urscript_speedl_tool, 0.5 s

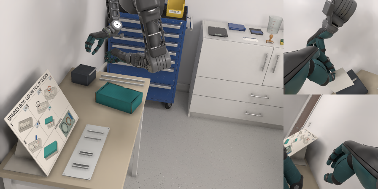R -221 788 1727, -36 80 -48, -59 -59 -55, 23, tips 15 27 125, 24 66 125, 6 66 125, -10 40 66. L -121 849 1740, -63 73 26, 67 68 -28, 0, tips 15 -43 123, 23 -54 124, 6 -56 124, -10 -43 56. Base. Camera 1017, 4 52 85, 100 -9 0

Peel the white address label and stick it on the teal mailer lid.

speedl(in_tool([0.000, 0.000, 0.000, 0.00, 0.00, 0.00]), a=5) # right
rq_move(193) # right
set_thumb([0.000, 0.000, 0.000]) # right
set_index([0.000, 0.000, 0.000]) # right
set_middle([0.000, 0.000, 0.000]) # right
set_ring([0.000, 0.000, 0.000]) # right
speedl(in_tool([-0.127, 0.109, -0.097, 0.08, 0.20, 0.05]), a=5) # left
rq_move(255) # left
set_thumb([0.000, 0.000, 0.000]) # left
set_index([0.000, 0.000, 0.000]) # left
set_middle([0.000, 0.000, 0.000]) # left
set_ring([0.000, 0.000, 0.000]) # left
set_base([0.000, 0.000, 0.000])
